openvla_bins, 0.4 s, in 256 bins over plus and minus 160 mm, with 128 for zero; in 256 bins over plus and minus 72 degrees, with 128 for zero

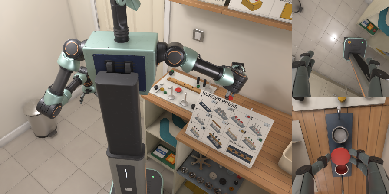R 552 1 1614, 3 74 67, 62 -54 57, 43, tips 0 -31 146, 12 29 147, -12 30 147. L -353 30 1605, 3 75 67, 99 6 -11, 126, tips 0 75 145, 12 -74 147, -12 -74 147. Base. Camera 1203, -3 -75 -66

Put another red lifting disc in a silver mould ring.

143 157 140 128 128 128 57 128 128 128 128 128 128 128 128 128 128 128 128 128 128 128 255 128 128 128 128 128 128 128 128 128 128 128 128
